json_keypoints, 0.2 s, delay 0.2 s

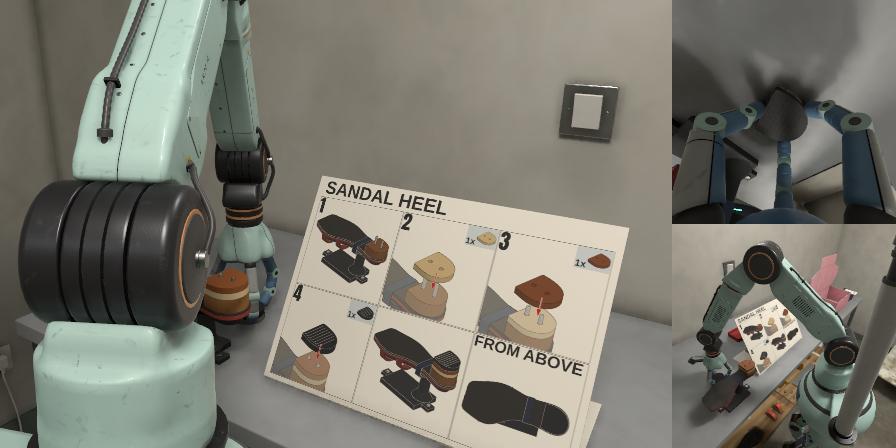R 464 89 23, 1 0 -100, 2 -100 0, 52, tips 0 -34 148, 30 18 147, -30 17 147. Base. Camera -429 -278 497, 92 22 -32, 24 -97 1
{"arm": {"points": [463.3, 88.9, 142.9, 463.1, 125.1, 22.9, 464.8, 52.7, 22.9], "thumb": [0.0, -33.5, 147.6], "index": [30.0, 17.5, 147.3], "middle": [-29.7, 17.4, 147.3]}, "base": [0.0, 0.0, 0.000]}

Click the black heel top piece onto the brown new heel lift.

{"arm": {"points": [463.3, 88.8, 145.3, 463.3, 116.1, 25.3, 464.6, 61.4, 25.3], "thumb": [0.0, -17.0, 140.5], "index": [8.5, 5.0, 137.4], "middle": [-8.2, 4.8, 137.3]}}
